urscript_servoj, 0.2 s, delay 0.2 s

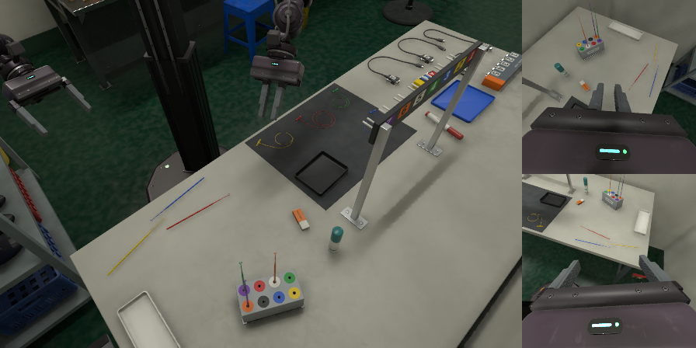R joints 17 63 -52 125 -26 -14 -144, 398 -54 253, 38 70 -61, 92 -34 19, 110. L joints 6 113 -82 126 35 -5 -106, 335 424 253, 73 -13 -67, -23 -97 -6, 19. Torso joints 916. Camera 900 518 772, -60 -13 -79, -15 99 -5
servoj([0.2894, 1.0922, -0.9161, 2.1806, -0.4463, -0.2453, -2.5200]) # right
rq_move(0) # right
servoj([0.1044, 1.9794, -1.4299, 2.1929, 0.6041, -0.0787, -1.8536]) # left
rq_move(210) # left
set_torso([0.916])

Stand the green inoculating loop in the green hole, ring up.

servoj([0.2152, 1.8844, -1.1636, 2.1683, 0.3030, -0.2973, -1.6529]) # left
rq_move(215) # left
